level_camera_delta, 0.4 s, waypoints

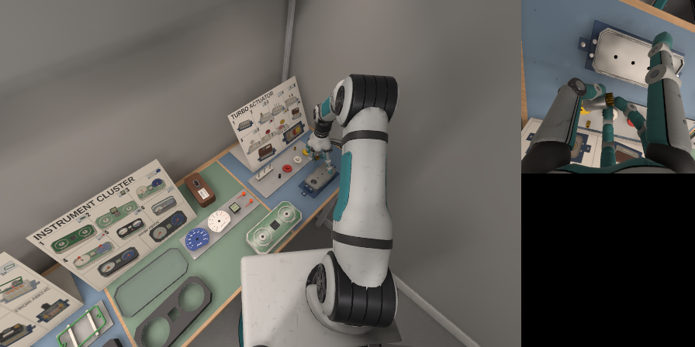R 263 825 654, 9 100 -4, -99 8 -13, 23, tips 0 -20 146, 95 -31 143, 10 14 145, -13 17 147, -92 -30 144. Camera 1763, 0 83 56, 100 0 0

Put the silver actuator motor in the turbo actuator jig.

R520477479504532505486t500508495i505498497m496497498r506491495l500500500
